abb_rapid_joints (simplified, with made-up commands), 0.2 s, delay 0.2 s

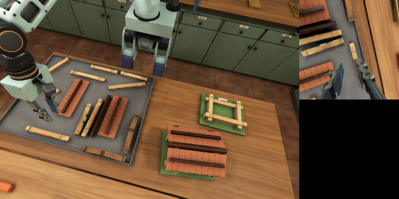R joints 16 52 -1 57 5 59 -108, 708 -180 164, 21 0 -98, 98 0 21, 29. Torso joints 414. Base. Camera 847 174 671, -49 -5 -87, -23 97 8
MoveAbsJ [15.6,52.0,-1.3,57.5,5.1,59.2,-108.4], v10, fine, tool0;
g_MoveTo 29.0;
Set_torso [413.6];
Set_base [0.0,0.0,0.0];

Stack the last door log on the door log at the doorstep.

MoveAbsJ [19.2,64.9,-0.4,43.7,5.2,59.1,-111.5], v300, fine, tool0;
Set_base [0.0,0.1,0.0];
